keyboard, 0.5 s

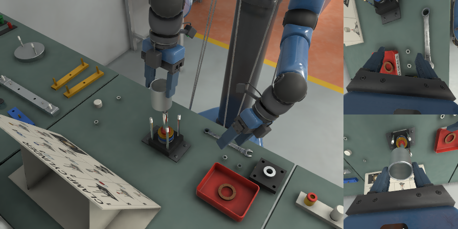R -35 508 559, -10 99 -14, 81 0 -59, 56. L 163 665 498, -53 84 -9, 72 50 49, 76. Base. Camera 1599, -1 74 67, 100 1 0

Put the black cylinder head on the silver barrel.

R> d7 f3 s5 x10 L> d68 f15 s43 k13 e39 l21 z18
